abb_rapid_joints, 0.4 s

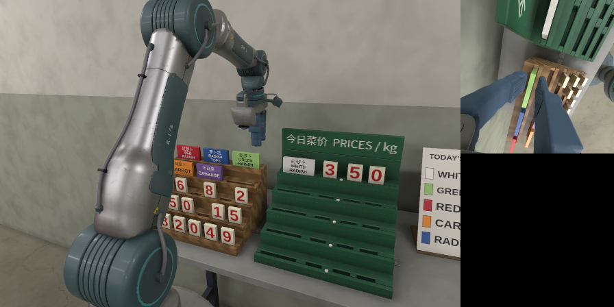R joints -1 28 81 -1 66 -87, 646 11 284, 8 -1 -100, -100 2 -8, 20. Torso joints 138. Base. Camera -222 -318 593, 84 42 -35, 42 -90 -6
MoveAbsJ [-1.3,28.3,81.4,-0.7,65.6,-87.4], vmax, fine, tool0;
g_MoveTo 19.7;
Set_torso [137.7];
Set_base [0.0,0.0,0.0];

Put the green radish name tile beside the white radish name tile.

MoveAbsJ [-5.7,30.3,81.5,-0.5,64.2,-83.1], vmax, fine, tool0;
